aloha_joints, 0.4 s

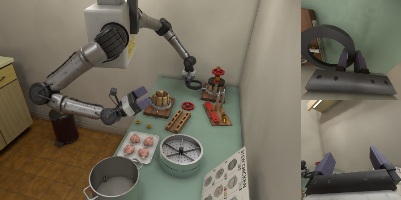R joints -59 10 25 139 -8 44 35, 199 -324 1256, 82 28 49, 28 -96 9, 94. L joints 54 60 -99 82 73 -48 -72, 432 451 916, 0 1 -100, -98 21 0, 21. Torso joints 667. Base. Camera 308 -1129 1757, -9 84 -54, 99 11 0
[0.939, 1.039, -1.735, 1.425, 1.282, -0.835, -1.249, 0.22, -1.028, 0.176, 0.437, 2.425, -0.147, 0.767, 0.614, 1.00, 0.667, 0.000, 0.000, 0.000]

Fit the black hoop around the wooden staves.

[0.983, 1.185, -1.752, 1.838, 1.093, -0.957, -1.160, 0.00, -1.027, 0.175, 0.437, 2.425, -0.147, 0.766, 0.614, 1.00, 0.667, 0.000, 0.000, 0.000]
